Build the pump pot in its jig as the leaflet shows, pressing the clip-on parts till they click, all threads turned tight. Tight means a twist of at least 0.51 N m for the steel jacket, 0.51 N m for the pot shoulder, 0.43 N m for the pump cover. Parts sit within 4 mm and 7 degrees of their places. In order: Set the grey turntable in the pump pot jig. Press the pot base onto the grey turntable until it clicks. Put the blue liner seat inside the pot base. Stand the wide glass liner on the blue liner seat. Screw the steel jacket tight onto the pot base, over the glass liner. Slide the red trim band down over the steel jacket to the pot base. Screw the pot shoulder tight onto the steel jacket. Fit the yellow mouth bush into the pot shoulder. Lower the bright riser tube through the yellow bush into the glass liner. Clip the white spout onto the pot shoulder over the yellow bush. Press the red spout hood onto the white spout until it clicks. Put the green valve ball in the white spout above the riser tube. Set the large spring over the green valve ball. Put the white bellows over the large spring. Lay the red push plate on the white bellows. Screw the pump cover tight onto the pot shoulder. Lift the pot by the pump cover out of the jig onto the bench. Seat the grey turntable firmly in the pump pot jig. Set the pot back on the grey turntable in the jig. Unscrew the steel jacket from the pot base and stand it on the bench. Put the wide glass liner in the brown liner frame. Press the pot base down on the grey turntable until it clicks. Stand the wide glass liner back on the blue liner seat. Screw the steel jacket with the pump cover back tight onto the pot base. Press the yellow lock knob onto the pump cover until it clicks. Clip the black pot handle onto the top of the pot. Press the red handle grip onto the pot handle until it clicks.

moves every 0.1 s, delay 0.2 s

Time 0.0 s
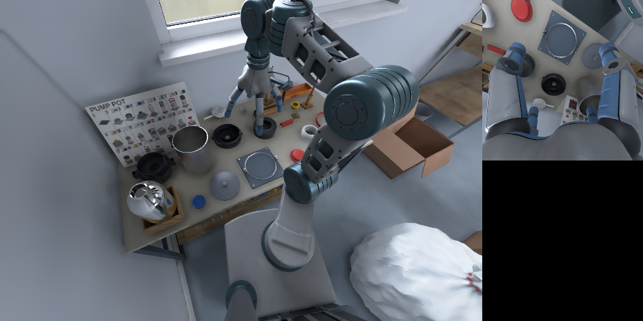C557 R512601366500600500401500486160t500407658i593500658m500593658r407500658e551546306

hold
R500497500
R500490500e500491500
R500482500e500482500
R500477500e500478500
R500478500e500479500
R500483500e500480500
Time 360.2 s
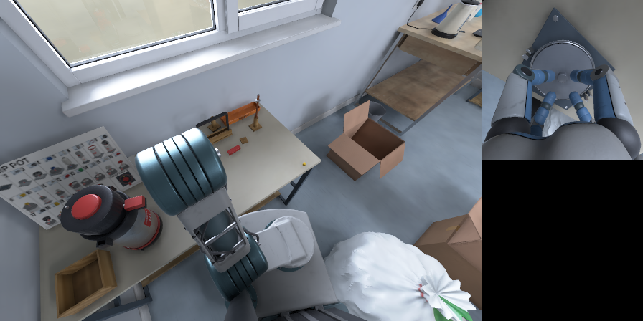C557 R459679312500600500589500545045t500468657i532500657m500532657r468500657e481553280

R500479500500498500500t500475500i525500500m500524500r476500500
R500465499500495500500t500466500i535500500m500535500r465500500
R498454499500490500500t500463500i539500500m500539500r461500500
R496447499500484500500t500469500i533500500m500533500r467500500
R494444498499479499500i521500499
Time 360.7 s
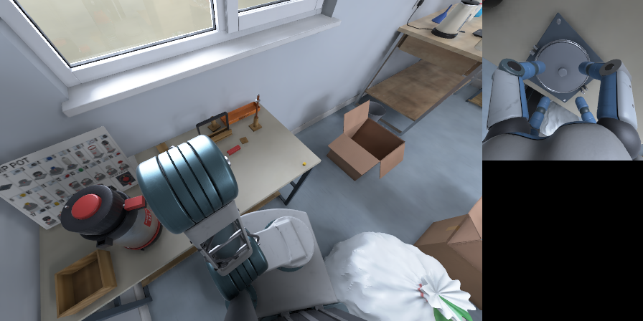C557 R458665312500600501585500552110t500434658i563500658m500563658r437500658e487548270

R492444497499477499500
R489444496499477499500
R486445494499476500500
R483446493499476500500
R478448492500476499500
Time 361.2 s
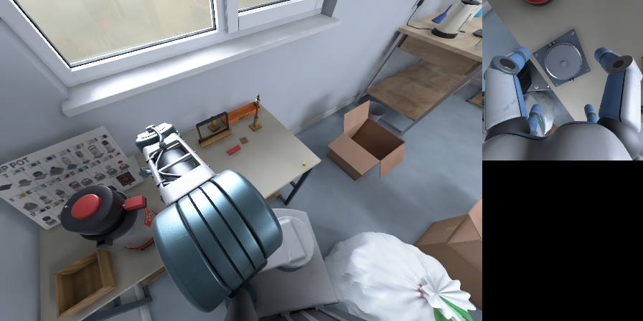C557 R453635310499600501557500582150t500415658i584500657m500584658r416500658e497546257

R473451490500476499500
R468455487499476500500
R463460486499476500500
R457467484499476499500
R452474481499476499500
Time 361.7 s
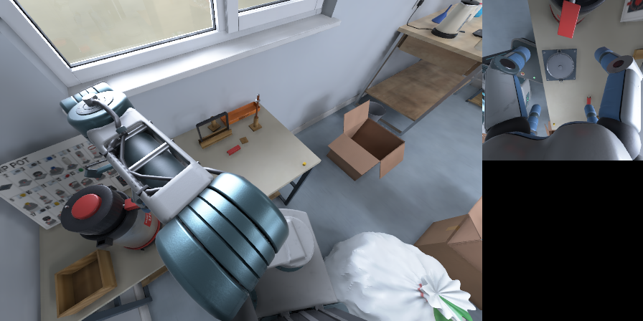C557 R438610304500600501516499599150t500415658i584500657m500584658r416500658e495546258

R450480480500476500500
R449484480500476501500
R448490479500477500500e458512510
R446496478500478500500e454516508
R452506480500483501500e460517505
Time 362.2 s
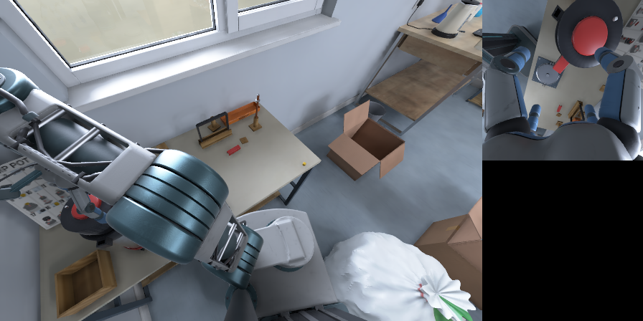C557 R412599293501600500473500596150t500415658i584500657m500584658r416500658e477549266

R464517485499489501500
R478523491499494501500
R489523496500497501500
R496517498
R499508500
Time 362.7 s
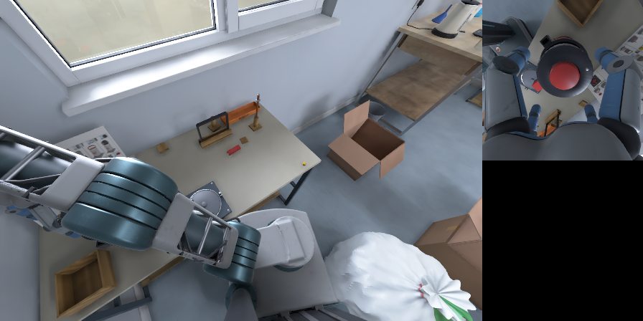C557 R396607287501600500455500589150t500415658i584500657m500584658r416500658e464555268

hold
hold
hold
R500508500
R499516500
R499520500
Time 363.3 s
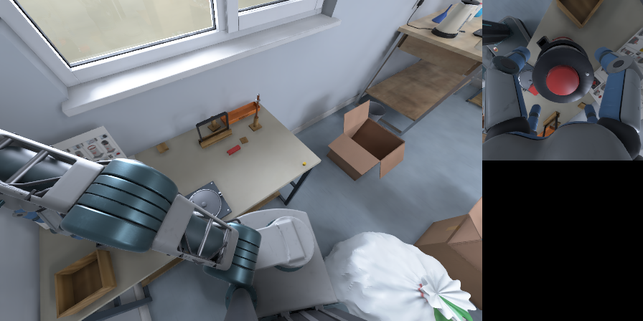C557 R396609287500600500455500589150t500415658i584500657m500584658r416500658e464555267

R500520500
R501516500
R501512500
R500506500
R500502500
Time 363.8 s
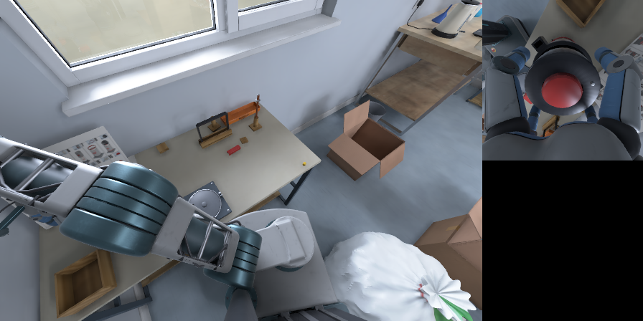C557 R395619287500600500455500589150t500415658i584500657m500584658r416500658e465555266

hold
hold
Rt500505500i494500500m500495500r505500500
Rt500511500i488500500m500489500r511500500
Rt500511500i488500500m500489500
Rt500511500i488500500m500489500r510500500
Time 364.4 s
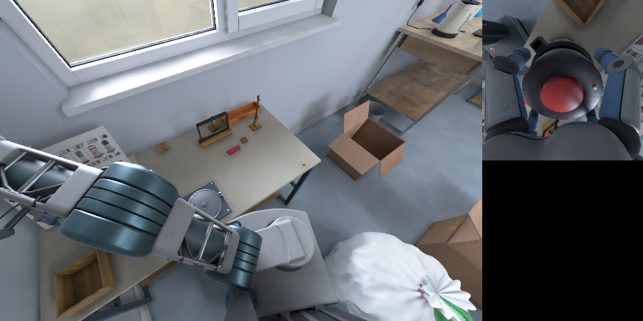C557 R395620287500600500455500589141t500420658i579500658m500580658r420500658e465555266

Rt500509500i495500500m500491500r509500500
Rt500498500i501500500m500501500r504500500
Rt500508501i486500501m500487501r512500501
Rt500518501i471500500m500472500r526500500
Rt500527499i458500496m500460497r538500497
Rr538500497
Ri460500496
hold
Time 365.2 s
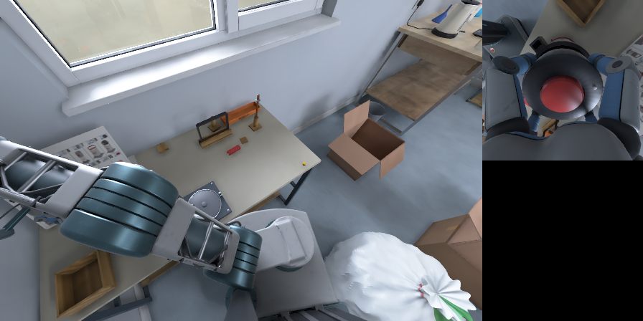C557 R395620287500600500455500589124t500428658i571500658m500572658r429500658e465555266

hold
R500497500
R500494500
R500490500
R501484500
R501478500
R502476501
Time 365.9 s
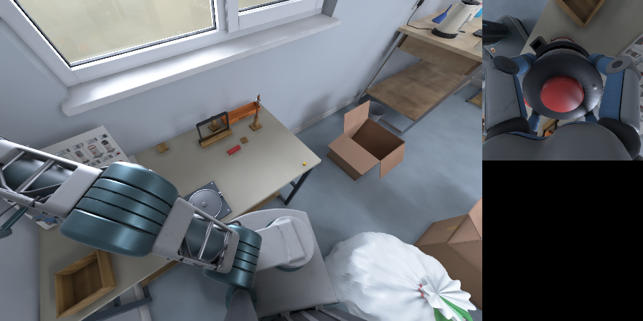C557 R395618287500600500455500589124t500428658i571500658m500572658r429500658e465555266

R504473502500502500500
R508475503500504500500
R511480503500506500500
R514486505500508500500
R517491506500509500500
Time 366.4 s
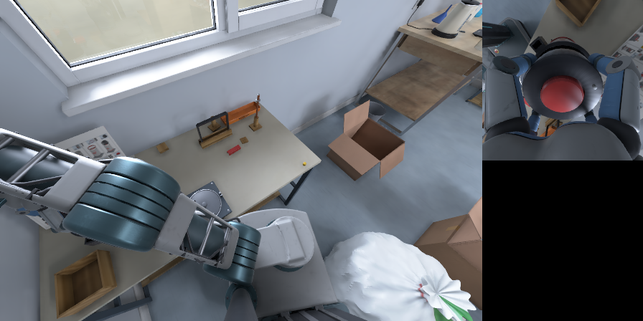C557 R398607288500600500460500592124t500428658i571500658m500572658r429500658e467554268

R520494507500511500500
R522496508500512500500
R524496509500513500500
R525496509500514500500
R527497510500515500500
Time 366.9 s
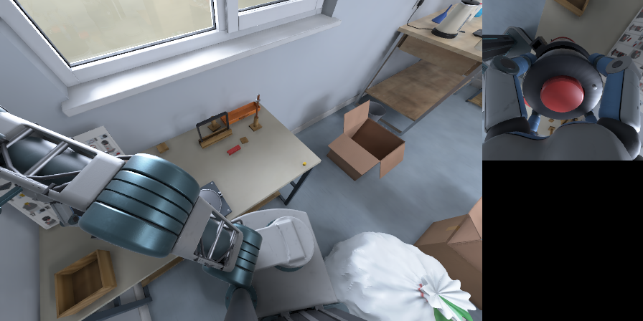C557 R408606292500600500480500598124t500428658i571500658m500572658r429500658e476550266

R528497511500516500500e522493500
R529497512499517500500e522494501
R530497512499517499500
R531496511499517499500
R530495511500517500500
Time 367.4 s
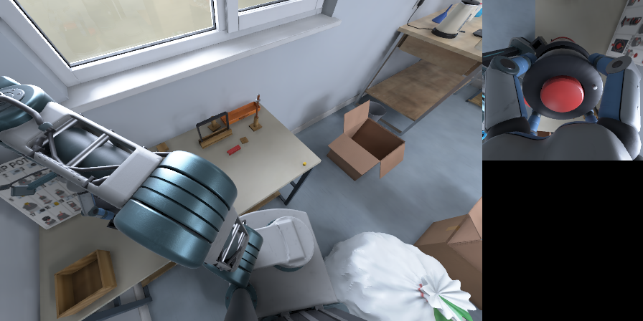C557 R423606298500600500510500599124t500428658i571500658m500572658r429500658e487547264

R530496512500517500500
R529496512500516500500
R529496511500516499500
R528496511500516500500
R527496510500516500500
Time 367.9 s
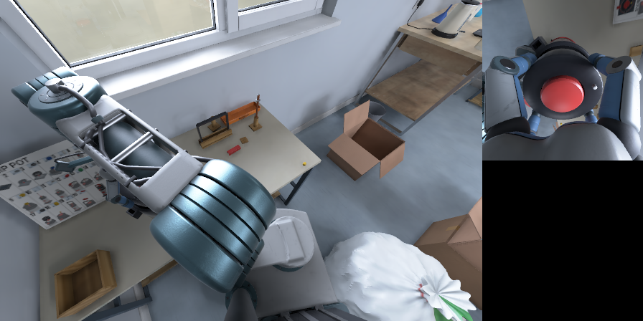C557 R438606304500600500541500591124t500428658i571500658m500572658r429500658e496546260

R525496510500515500500
R524496509499513499500
R522497509499512499500
R520497508500511500500
R517496506500510500500e508502498
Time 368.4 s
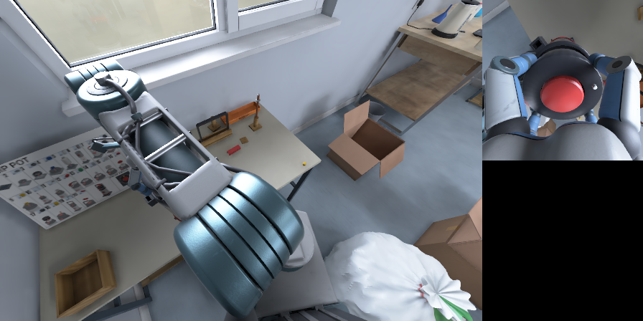C557 R451606309500600500564500577124t500428658i571500658m500572658r429500658e501546257

R515496505500509500500e509502501
R512496505500507500500e506502501
R509496504500504500500
R505496501500502500500m501461496
Rm501462496
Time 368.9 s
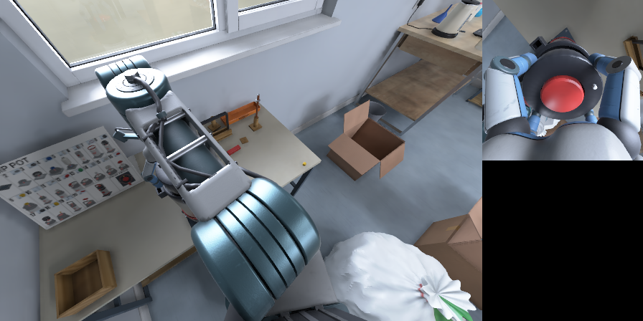C557 R458606312500600500574500567124t500428658i571500658m500572658r429500658e504547256

Rm501462496
Rm501462496
R500496499m501462497
Rm501462497
R500498500m501462496
R501500500m501462496
R501503500499500499500m501462496
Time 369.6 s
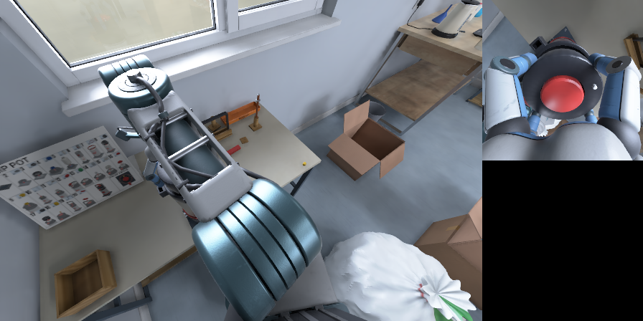C557 R459607312500600500575500567124t500428658i571500658m500572658r429500658e504547256

R501504499m502462497
R500503499500500500500m502462497
R500502499i461500496m502462496
R501501500m502462496
R501501500m502462496
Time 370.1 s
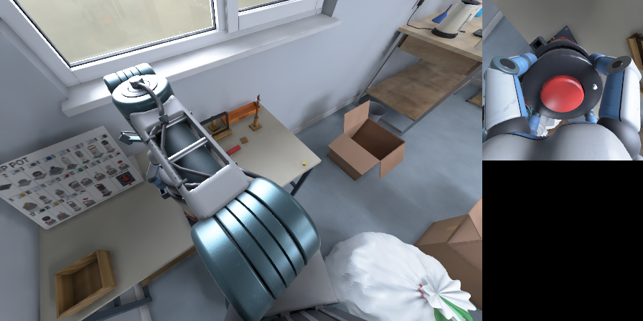C557 R459610312501600500575500567124t500428658i571500658m500572658r429500658e504547256

R501500500m502462496
Rm502462496
Rm502462496
Rm502462497
Rm502462497
Rm502462496
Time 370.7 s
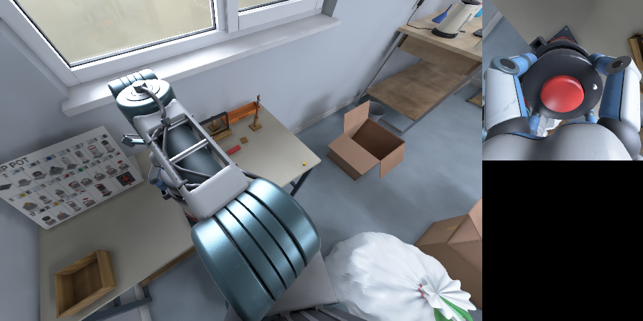C557 R459612312501600500575500567124t500428658i571500658m500572658r429500658e504547256

Rm502462496
R501496499m502462496
Rm502462496
Rm502462496
Rm502462496
Rm502462496
Rm502462496
Rm502462496
Rm502462496
R501498500m502462496
R501500500m502462496
R501500500m502462496
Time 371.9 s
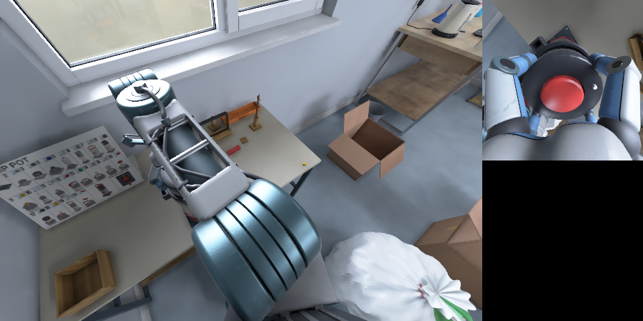C557 R459612312501600500575500567124t500428658i571500658m500572658r429500658e504547256

R500500500m502462496
R500500500m502462496
R501499500m502462496
Rm502462496
Rm502462496
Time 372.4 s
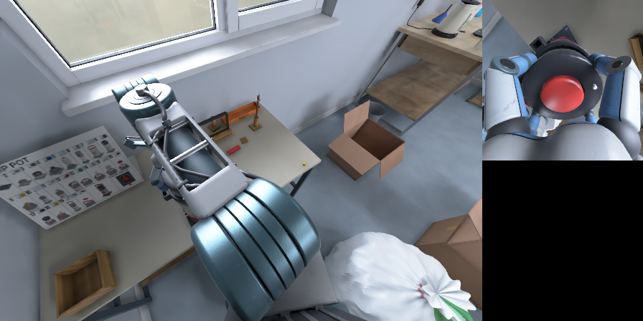C557 R459614312501600500575500567124t500428658i571500658m500572658r429500658e504547256

Rm502462496
Rm502462496
Rm502462496
R500497499m502462496
R500498499m502462496
R500499499m502462496
R500499500m503462496
R501499500m503462496
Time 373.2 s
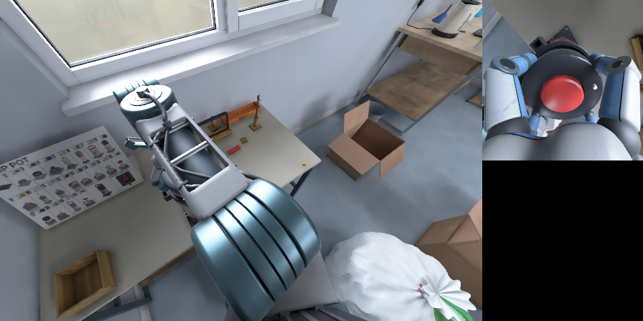C557 R459615312501600500575500567124t500428658i571500658m500572658r429500658e504547256

R501500500m503462496
Rm503462496
R500500500m503462497
Rm503462497
Rm503462496
Rm503462496
R500501500m503462496
R500502500m503462496
Rm503462497
Rm503462497
Rm503462497
Rm503462497
Rm503462497
R501503500m503462497
Rm503462497
Rm503462497
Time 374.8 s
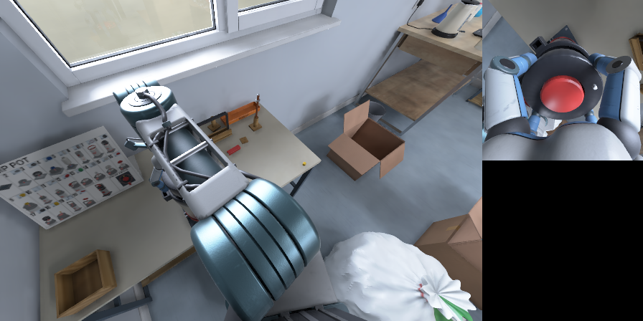C557 R459615312500600500575500567124t500428658i571500658m500572658r429500658e504547256

R500504501m503462497
Rm503462497
R500503500m503462497
Rm503462497
R500504500m503462497
Rm503462497
Rm503462497
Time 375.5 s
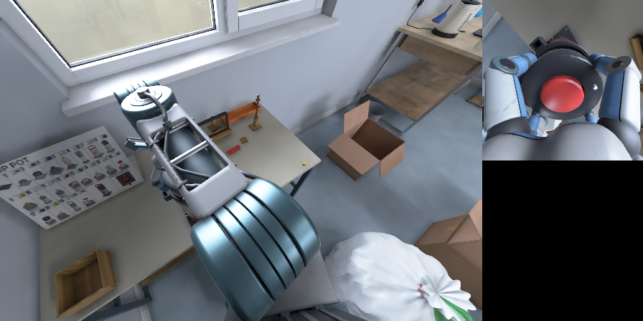C557 R459615312500600500575500567124t500428657i571500658m500572658r429500658e504547256

Rm503462497
Rm503462497
Rm503462497
Rm503462497
R500505500m503462497
Rm503462497
Rm503462497
Rm503462497
Rm503462497
Rm503462497
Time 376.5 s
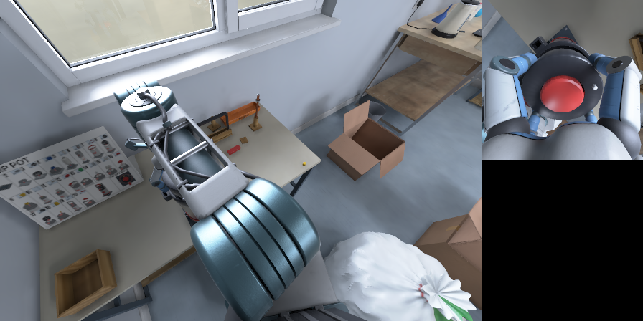C557 R459616312500600500575500567124t500428657i571500658m500572658r429500658e504547256

R500505500m503462497
Rm503462497
R500506501m503462497
Rm503462497
Rm504462497
Rm504462497
Rm504462497
Rm504462497
R501508501m504462497
R501510501m504462497
hold
R500510501
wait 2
R500507501
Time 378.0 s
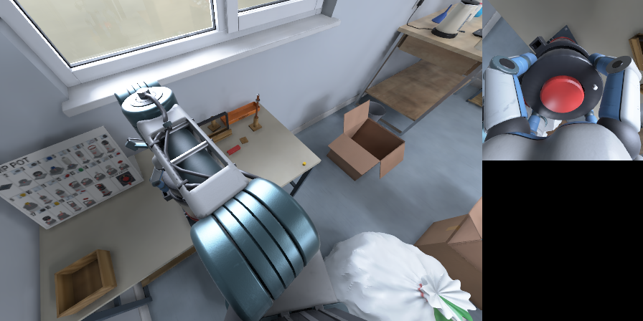C557 R458616313500600500575500567124t500428657i571500658m500571658r429500658e503547257

R500504500
R500502500
R500500500
hold
hold
R500496500
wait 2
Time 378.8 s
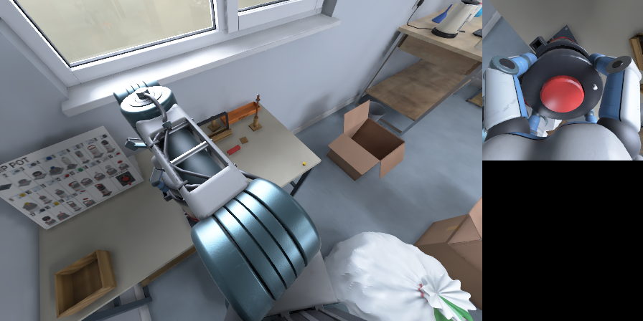C557 R459615312501600500575499567124t500428657i571500658m500572658r429500658e504547256

hold
R500501500t500521500i466500498m500467498r532500498
R501502500t500509501i486500501m500486501r513500501
R501503500t500499500i501500500m500501500r499500500
Rt500497500i503500500m500503500r497500500
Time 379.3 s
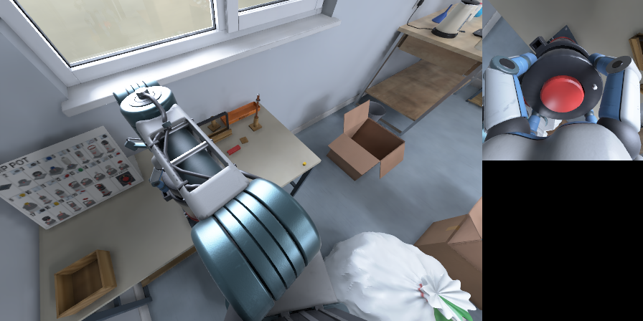C557 R459615312500600500575499567125t500428657i571500658m500572658r429500658e504547256

R500503500t500496500i504500500m500504500r496500500
Rt500490500i510500500m500510500r490500500
Rr490500500
Rt500495500m500506500r494500500
Ri502500500
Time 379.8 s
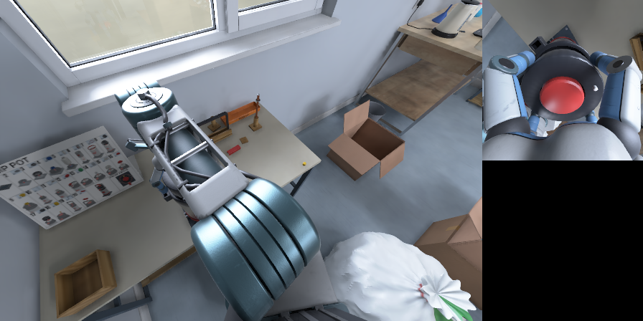C557 R459616312501600500575500566140t500420658i578500658m500579658r422500658e504547256

R500492500
R500482500
R501476500
R501474500
R500477500
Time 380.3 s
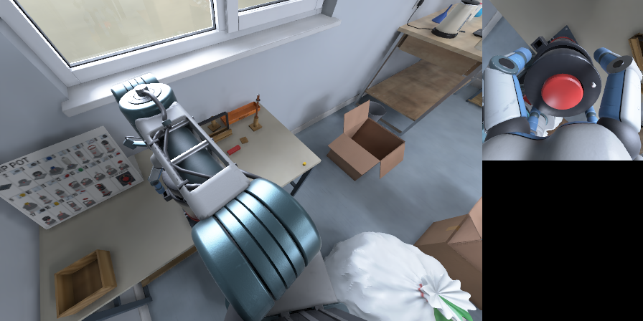C557 R459611312500600500575500567146t500417657i583500658m500583658r418500658e504547256

R500483500
R500491500
Re502501503
R500499500
hold
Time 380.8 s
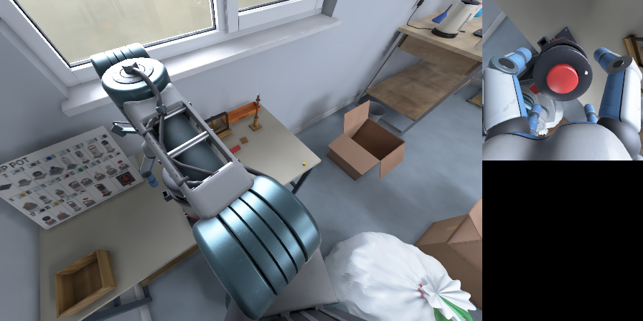C557 R459602312500600500575500567146t500417657i583500658m500583658r418500658e504547257

hold
hold
hold
hold
R499501500
hold
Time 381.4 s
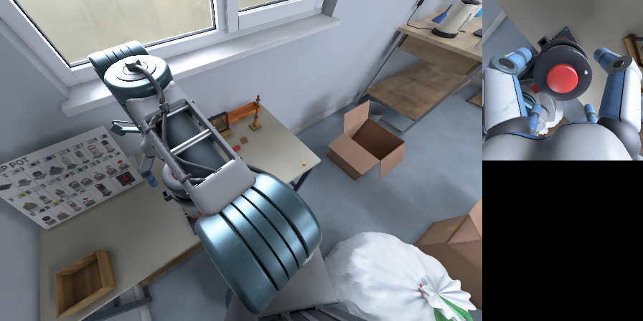C557 R459602312500600500575500567146t500417657i583500658m500583658r418500658e505547258

hold
hold
R492497492501503500500
R483494482501505500500
R474493473500507500500
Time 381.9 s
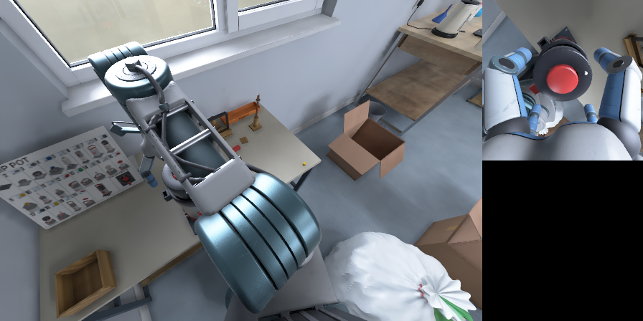C557 R458602312500600500575500566146t500417657i583500658m500583658r418500658e504547257

R469495469500509500500
R467497467500510500500
R467499466500510500500
R467501466500509501500
R468504468500509501500
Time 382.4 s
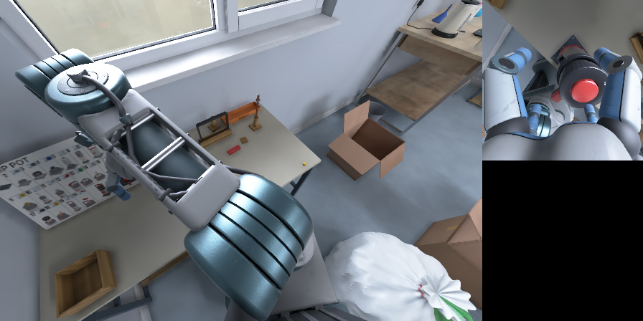C557 R443599297501600500585499553146t500417657i583500658m500583658r418500658e501546257

R475507474500507501500
R482509482500505500500
R487509487500504500500
R487510488501504500500
R486517486501506501500
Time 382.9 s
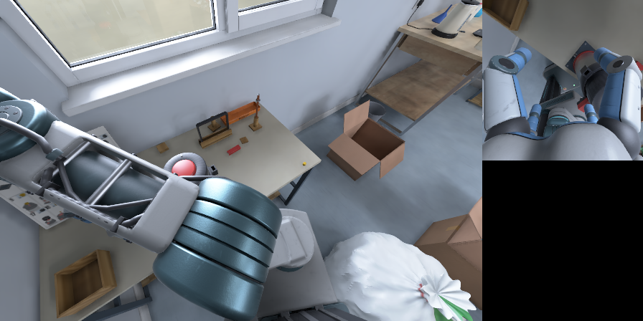C557 R429603283501600500591500541146t500417657i583500658m500583658r418500658e495546256

R483529483500507501500
R484538483500509500500
R486543486501510498500
R489545489503509497500e481503501
R492546491505509495500e477505501
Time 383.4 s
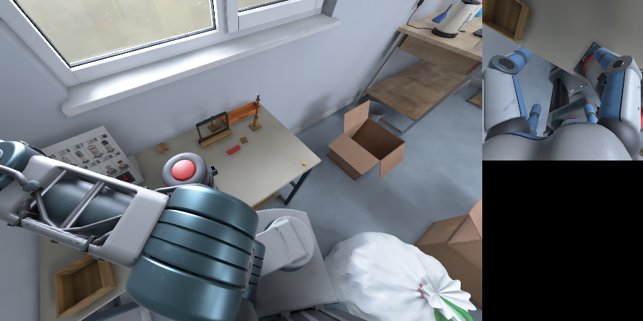C557 R421617275502600501596498529146t500417657i583500658m500583658r418500658e488547254

R494544494505509495500
R496541495505508495500
R498534497505507496500
R498526498504505497500
R499516498502503499500
